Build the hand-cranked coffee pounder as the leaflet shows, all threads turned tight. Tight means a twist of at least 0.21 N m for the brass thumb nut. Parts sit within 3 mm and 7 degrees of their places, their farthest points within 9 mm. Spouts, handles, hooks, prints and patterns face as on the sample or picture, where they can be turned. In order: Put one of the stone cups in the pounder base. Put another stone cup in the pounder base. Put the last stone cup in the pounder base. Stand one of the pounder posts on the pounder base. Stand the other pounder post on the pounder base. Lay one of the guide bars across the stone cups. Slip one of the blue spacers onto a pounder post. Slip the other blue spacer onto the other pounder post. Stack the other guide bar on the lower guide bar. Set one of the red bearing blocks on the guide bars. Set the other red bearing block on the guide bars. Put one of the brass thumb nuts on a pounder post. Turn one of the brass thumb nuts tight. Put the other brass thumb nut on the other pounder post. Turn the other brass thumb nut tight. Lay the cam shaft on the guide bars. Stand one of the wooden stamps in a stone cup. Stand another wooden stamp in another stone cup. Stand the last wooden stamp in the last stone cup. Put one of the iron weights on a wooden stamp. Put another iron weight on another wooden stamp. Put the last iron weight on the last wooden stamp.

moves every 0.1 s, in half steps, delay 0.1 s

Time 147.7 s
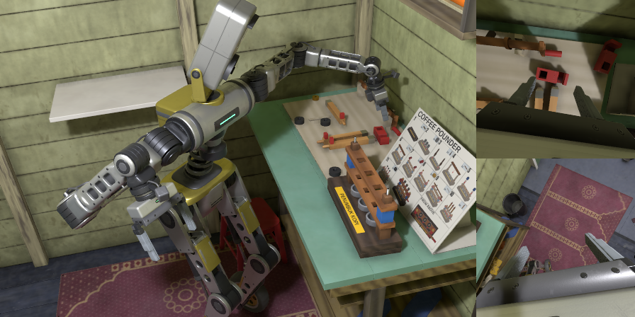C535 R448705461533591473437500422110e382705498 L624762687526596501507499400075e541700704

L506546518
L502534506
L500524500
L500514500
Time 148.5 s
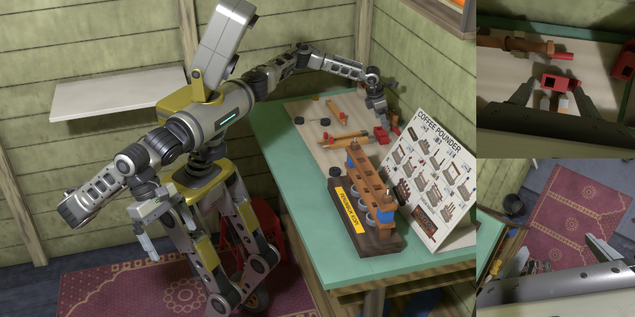C535 R448705461533591473437500422110e382705498 L626774692526597502507500400075e544700701

L499532498500502500500
L500540497
L502542499
L500536500
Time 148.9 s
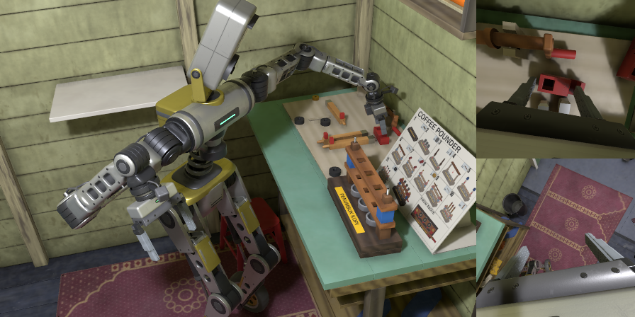C535 R448705461533591473437500422110e382705498 L626782692526597502506500400075e546700700

L500524500
L500514500
hold
hold
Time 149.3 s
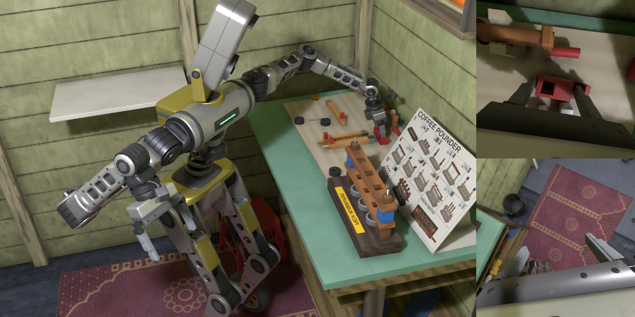C535 R448705461533591473437500422110e382705498 L626787692526597502506500400075e548701698

L500500500499500498460
L500500500499500498460
L500500500500500500460
L500500500501500502490
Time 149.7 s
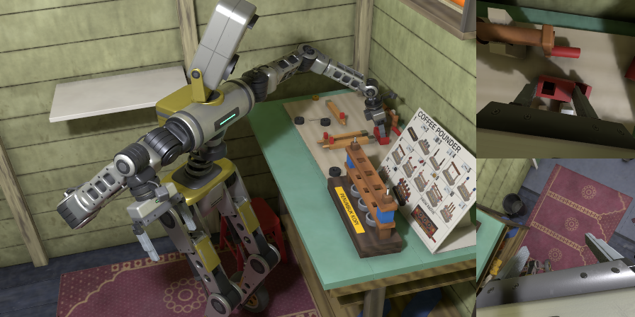C535 R448705461533591473437500422110e382705498 L626787692526596501506499400064e548701698

L500500500500500500490
L500500500500500500490
hold
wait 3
L500488497
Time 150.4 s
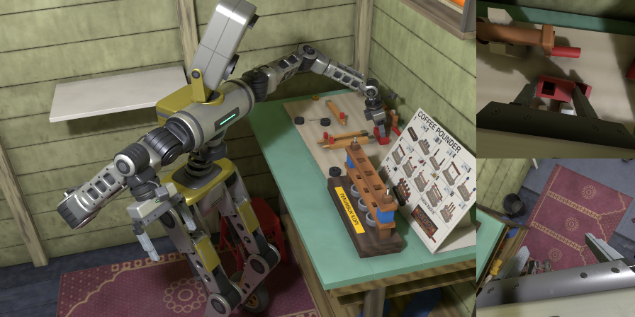C535 R448705461533591473437500422110e382705498 L626787692526597501506500400064e548701698

L500474493500502500500
L494454479500506500500
L491436462500510500500
L486422440500516500500
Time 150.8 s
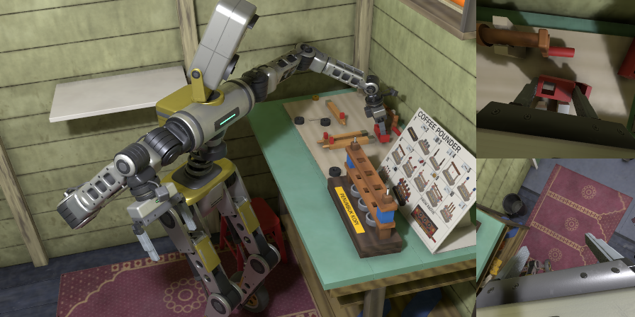C535 R448705461533591473437500422110e382705498 L625781690526597501504500400064e546700700

L483418422500522500500
L481416413500524500500e489502506
L479416407500524500500e499504498
L479418407498526501500e508500491
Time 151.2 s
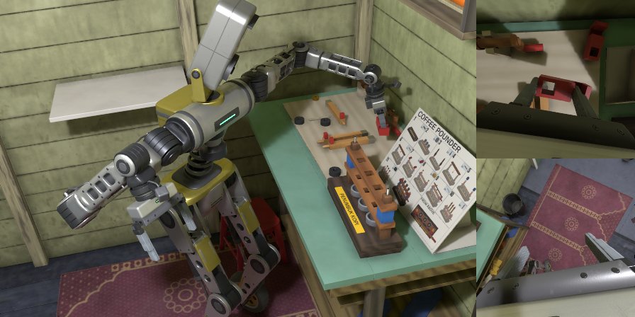C535 R448705461533591473437500422110e383705497 L622763674526596497489500401064e542699703

L479418407498526501500e519496485
L477424404500526500500
L477432402500526500500
L477450394498528501500
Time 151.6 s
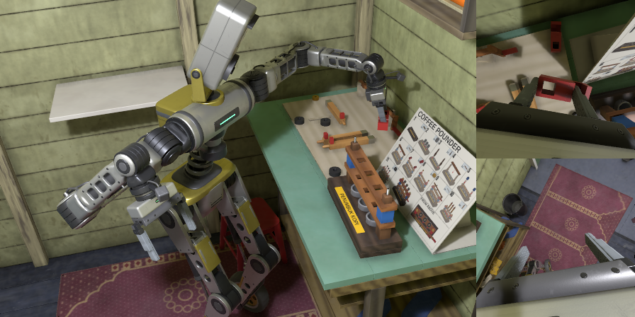C535 R448705461533591473437500422110e382705497 L617745653526596492470500405064e545699700

L474468388498530501500
L472484382500532500500
L472496378500534500500e547488446
L470500376500534500500e546484442
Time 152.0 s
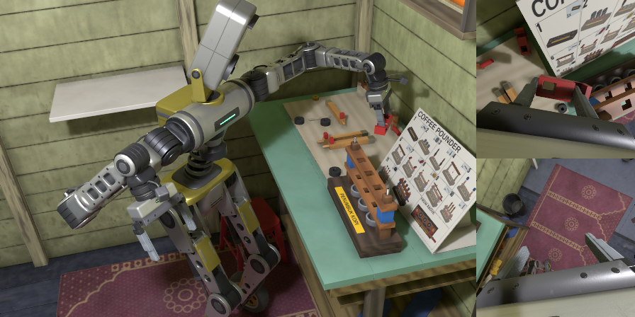C535 R448705461533591473437500422110e382705497 L611737629523596487449500414064e555697692

L470500376500534500500e547484433
L470500376500534500500e547488423
L469498378498534501500e544488416
L470492379498534501500e536488416
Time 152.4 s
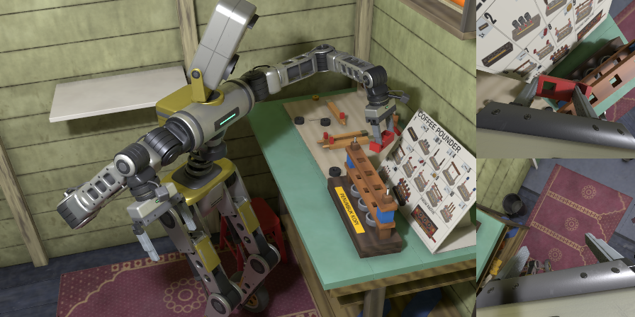C535 R448705461533591473437500422110e382705498 L604737601519597482428501430064e565694676

L471486381500534500500e532486407
L471476381500532500500e525484402
L471466384500532500500e517480401
L472460385499532498500
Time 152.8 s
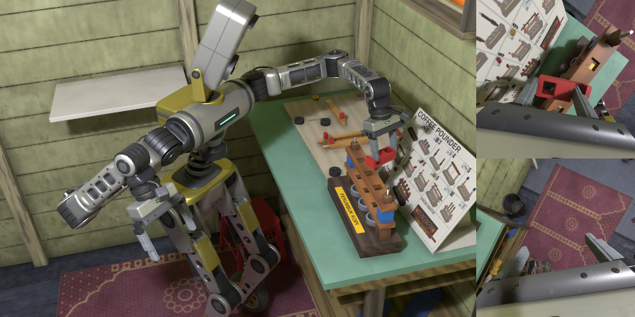C535 R448705461533591473437500422110e382705498 L597734574512597478413500451064e572691655

L472460385497532500500
L473462390498530501500
L475468398500528500500
L478482419499522498500
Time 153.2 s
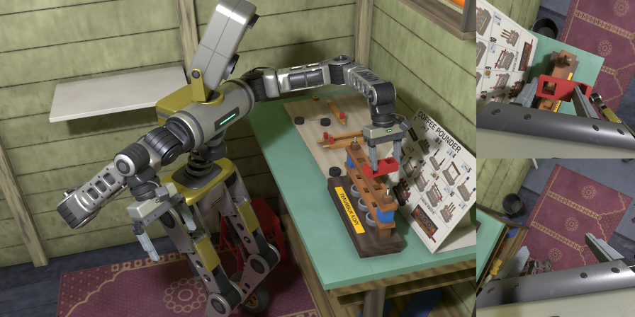C535 R448705461533591473437500422110e382705498 L591726549506597475404499474064e573686632

L484502444499516498500
L494520472
L500528490500504500500
L502524499
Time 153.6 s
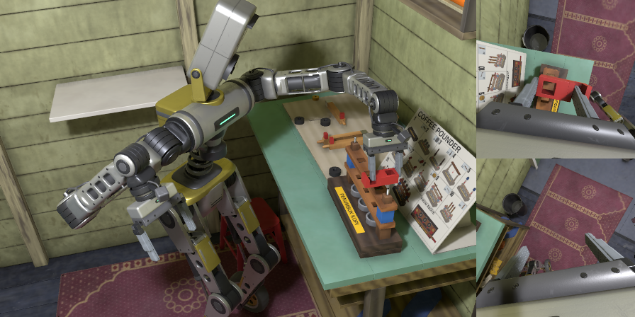C535 R448705461533591473437500422110e382705498 L587725536504597475401500486064e570686619

L500518500
hold
hold
hold
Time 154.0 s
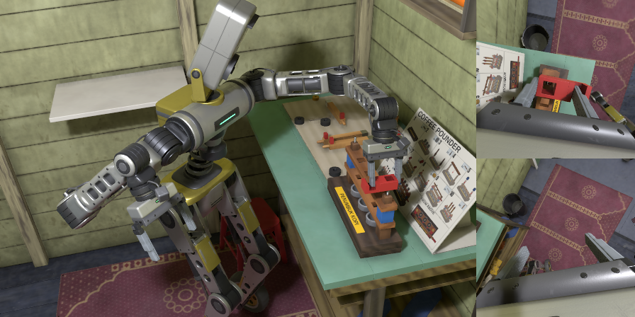C535 R448705461533591473437500422110e382705498 L587729536503597475401500487064e570688619

L500504500
L500512500498498501500
L500524500
L500532500
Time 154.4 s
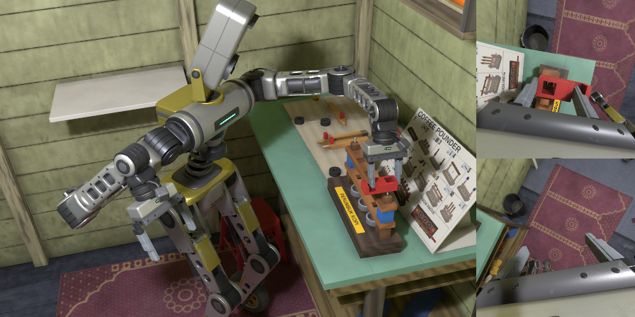C535 R448705461533591473437500422110e382705498 L588731536503597474401500486064e570689619

L500532500
L500528500
L500524500
L500522500
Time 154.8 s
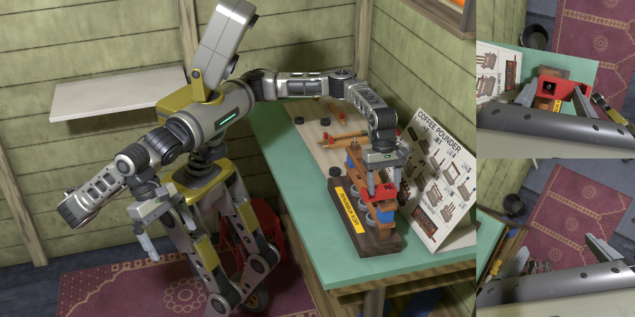C535 R448705461533591473437500422110e382705498 L587738536503597474401500486064e571692620

L500520500499500498500
L500518500
L500514500
L500510500
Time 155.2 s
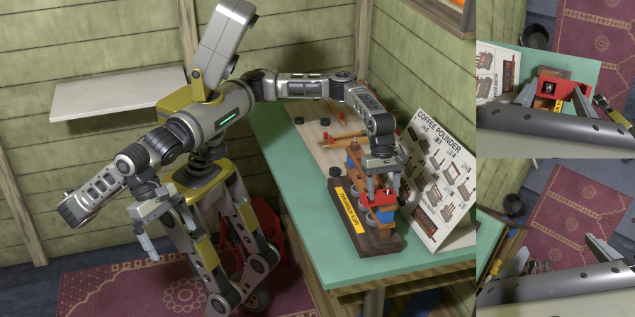C535 R448705461533591473437500422110e382705498 L588742536504596474401500486064e571694620

hold
hold
L500502500500500500510
hold
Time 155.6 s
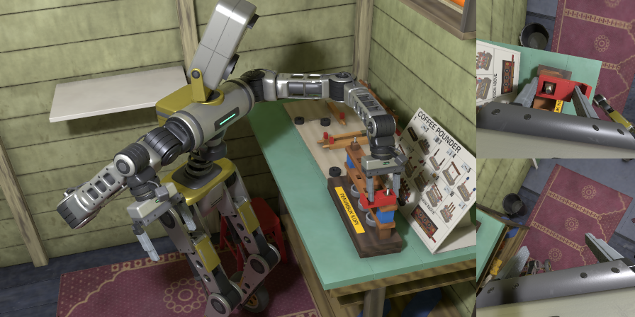C535 R448705461533591473437500422110e382705498 L587743536504596473401500486064e571695621

hold
hold
L500492500
L500482500
L499468508500498500500
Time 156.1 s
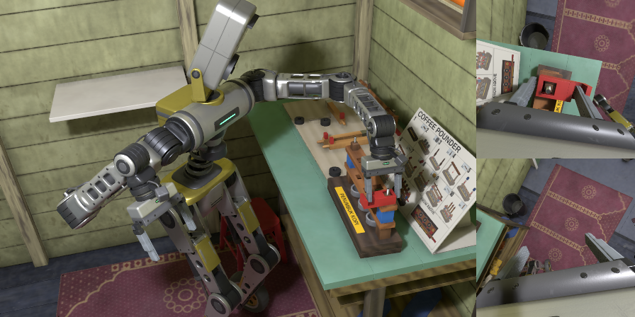C535 R448705461533591473437500422110e382705498 L587743536504596474401500486074e571694621

L494456522499494498500
L487452548498488497500
L479458574496484495500
L473466596496478495480e508480602
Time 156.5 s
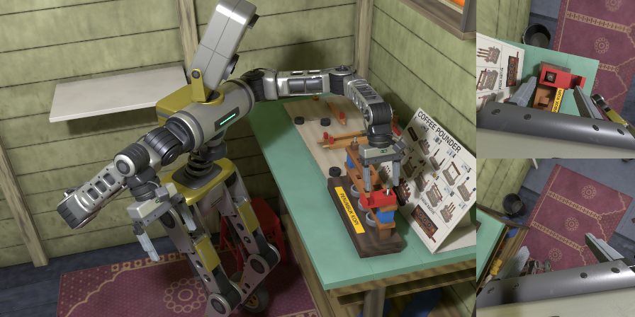C535 R448705461533591473437500422110e382705498 L586734541507596473402501481074e572690627

L470472609494474495500e500482614
L468476616494472495500
L468478618495472494500
L478478618495472494500
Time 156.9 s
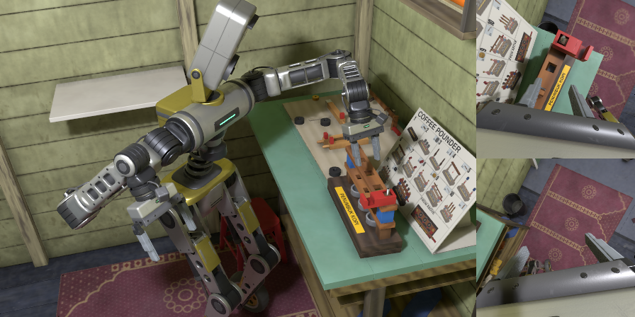C535 R448705461533591473437500422110e382705497 L580727564516594470407504463054e572687651

L493484619494470495500
L514488616492466493500
L534494616493464490500
L549496616493464490500
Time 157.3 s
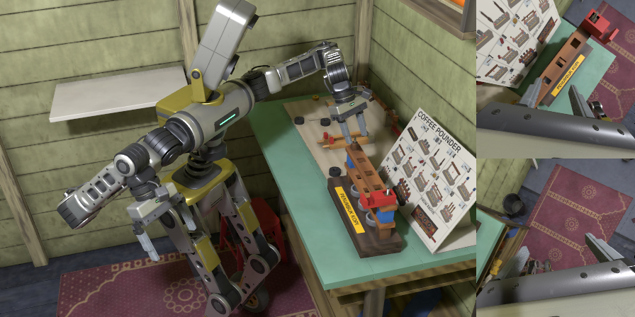C535 R448705461533591473437500422110e383705497 L578723590529591470419507442054e565690676

L556498616494462492500
L560500613494462492500
L563500611493462490500
L571498602493464490500
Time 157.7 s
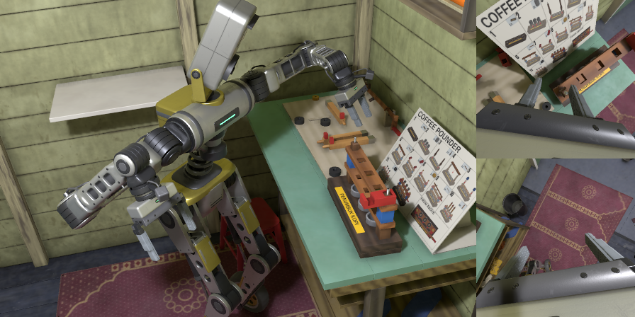C535 R448705461533591473437500422110e382705497 L588723612541587474436507424054e550697696

L586498588493466490500
L599498573493468490500
L609500560494470492500
L612504550494472492500
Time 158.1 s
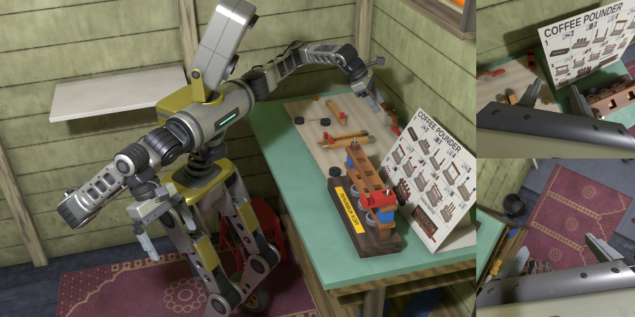C535 R448705461533591473437500422110e382705497 L609722635554582482462505408054e542699703

L610512544494474492500
L597530537495478494500
L578556529496482495500
L560584522496486495500
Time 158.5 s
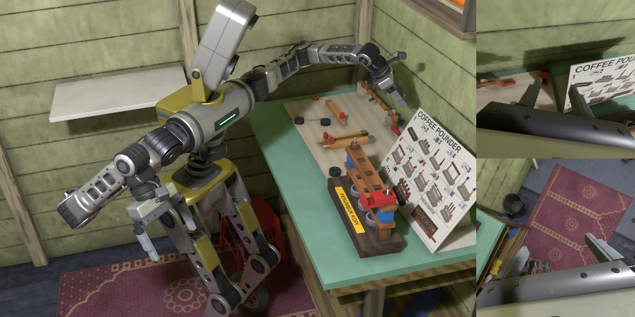C535 R448705461533591473437500422110e382705497 L632726646560579490481502402054e547698699

L544606514496490495500
L533616510498492497500
L529618508499494498500
L525608506499496498500
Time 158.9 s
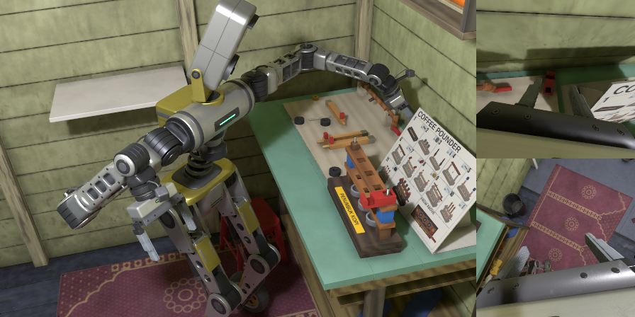C535 R448705461533591473437500422110e382705497 L643747650563577494490500400054e550699696

L518592504499496498500e523506477
L511574501e521502479
L504554499e516504485
L500536497e510506490
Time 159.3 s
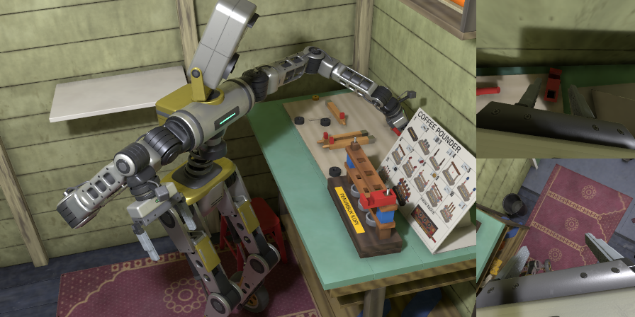C535 R448705461533591473437500422110e382704498 L647767652564577496493500400054e555701691

L499520498
L499512498
hold
hold
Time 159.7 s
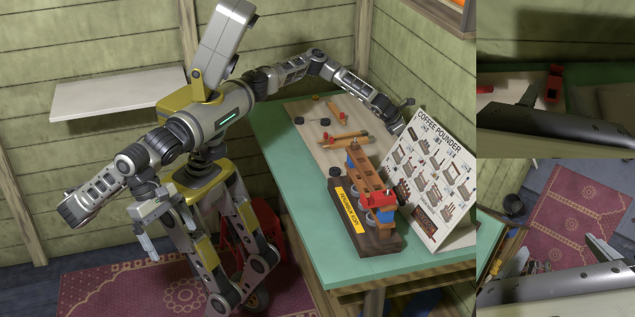C535 R448705461533591473437500422110e382705498 L647773652564577495493500400054e556702689

hold
L500508500
L500520500
L502536499
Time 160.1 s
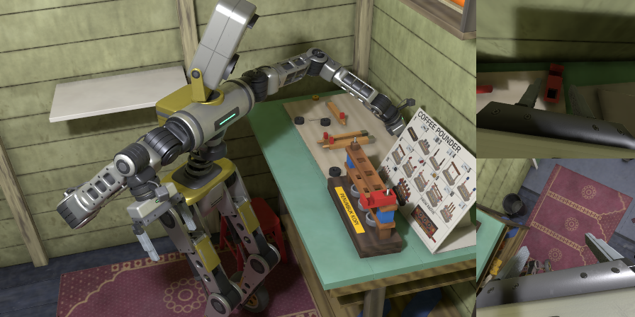C535 R448705461533591473437500422110e382705498 L647774652564577495493500400054e557702689

L500546497
L499548498
L498542501
L500528500
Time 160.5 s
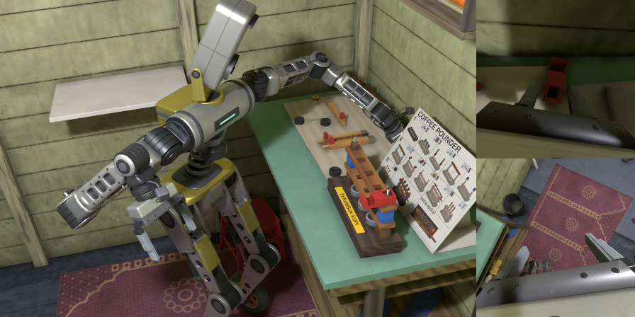C535 R448705461533591473437500422110e382705498 L647783651564577495493500400054e559704686

L500516500
L500506500
L500502500
hold
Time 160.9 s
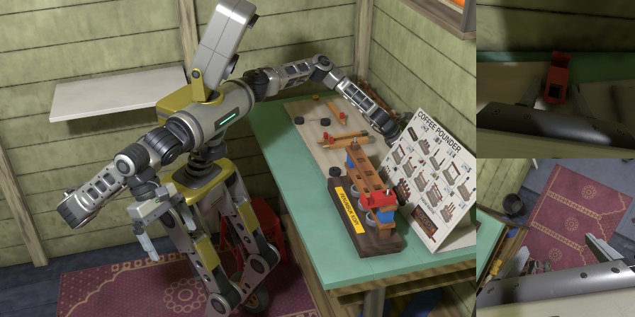C535 R448705461533591473437500422110e382705498 L647787651564577496493500400054e560706684

L500500500499500498460
L500500500499500498460
L500500500500500500460
L500500500501500502490
